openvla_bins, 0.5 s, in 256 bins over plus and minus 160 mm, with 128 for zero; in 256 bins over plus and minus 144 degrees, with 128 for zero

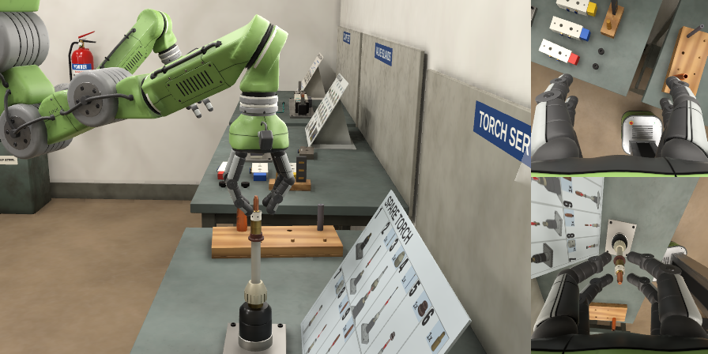R -12 43 1012, -1 96 27, -98 4 -17, 21, tips 18 -18 147, 18 19 147, -18 19 147, -18 -18 146. L -191 -201 1756, 43 82 37, 30 25 -92, 126, tips 18 74 147, 18 -74 147, -18 -74 147, -18 74 147. Base. Camera 1363, 1 -97 -26

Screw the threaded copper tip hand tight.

138 126 136 128 83 116 42 128 128 128 128 128 128 128 128 128 128 128 128 128 128 128 128 128 128 255 128 128 128 128 128 128 128 128 128 128 128 128 128 128 128
